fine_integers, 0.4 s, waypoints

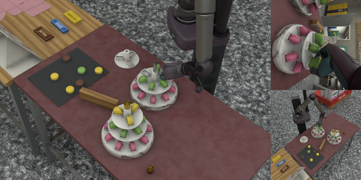R 237 273 121, 4 -70 -71, 100 5 0, 23, tips 15 20 125, 15 71 125, 7 45 63, -10 43 56, -22 42 51. Base. Camera 665 1454 1439, -15 -64 -75, -98 22 1
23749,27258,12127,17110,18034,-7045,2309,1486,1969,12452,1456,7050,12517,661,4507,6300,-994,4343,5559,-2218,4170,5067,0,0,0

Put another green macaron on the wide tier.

23766,27283,12569,17110,18038,-7047,2884,1467,1503,12457,1451,7530,12533,664,4436,6286,-1004,4364,5549,-2188,4169,5060,12,-7,0
